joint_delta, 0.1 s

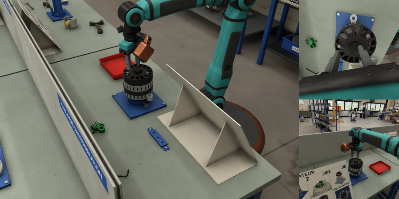R joints -11 -14 107 0 86 -114, 508 84 213, 0 0 -100, -83 -56 0, 49. Base. Camera 765 1186 894, -23 -76 -61, -96 29 -1

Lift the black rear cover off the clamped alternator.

R500488513501499730505 B500500500
